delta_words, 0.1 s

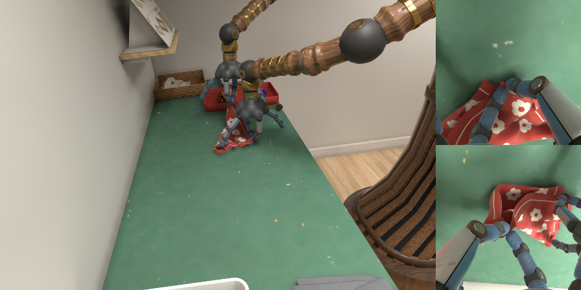R 7 519 1195, -5 99 -13, -35 -14 -93, 0, tips 0 -11 179, 141 0 160, -1 8 176, -140 0 160. L 85 625 1046, 1 100 -1, 38 -2 -92, 0, tips 0 7 177, 139 0 161, 0 -12 179, -140 0 160. Base. Camera 644, -5 52 85, 99 10 0

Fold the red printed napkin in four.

R right 0 open 1t500505497i500500500m500491495r501500500 L up 2 near 1 tipaway 0 open 1t500495497i501500499m499506497r501500500 B500500500
